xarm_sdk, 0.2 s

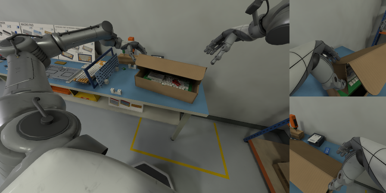R 661 -36 278, -8 40 -91, 97 23 1, 88, tips 10 -2 134, 25 103 135, 7 103 135, -11 104 131. L 659 331 182, -8 -69 -72, -94 30 -17, 61, tips 12 -11 134, 25 -88 136, 7 -89 136, -12 -91 131. Base. Camera 126 37 480, 60 30 -74, 45 -89 0
right.set_servo_cartesian([660.7, -36.4, 277.7, 179.3, -24.1, 103.8])
right.set_gripper_position(724)
right.move_thumb(10.0, -1.6, 134.0)
right.move_index(24.9, 102.7, 135.3)
right.move_middle(6.6, 103.1, 135.4)
right.move_ring(-11.3, 103.9, 131.3)
left.set_servo_cartesian([659.4, 330.7, 182.3, -166.5, -42.0, -116.6])
left.set_gripper_position(500)
left.move_thumb(12.1, -11.3, 134.0)
left.move_index(24.7, -87.9, 135.7)
left.move_middle(7.0, -89.2, 135.6)
left.move_ring(-11.5, -90.7, 131.1)
base.move(0.0, 0.0, 0.0)

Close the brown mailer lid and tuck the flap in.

right.set_servo_cartesian([655.3, -1.9, 282.0, 181.9, -15.6, 99.4])
right.set_gripper_position(726)
right.move_thumb(10.4, -1.5, 134.1)
right.move_index(24.9, 102.9, 135.3)
right.move_middle(6.6, 103.3, 135.4)
right.move_ring(-11.3, 104.3, 131.2)
left.set_servo_cartesian([659.2, 330.0, 180.2, -167.2, -42.2, -116.1])
left.set_gripper_position(475)
left.move_thumb(11.9, -13.6, 134.0)
left.move_index(24.2, -86.9, 135.7)
left.move_middle(6.5, -86.2, 135.6)
left.move_ring(-11.8, -89.8, 131.2)
base.move(0.0, -0.1, 0.0)
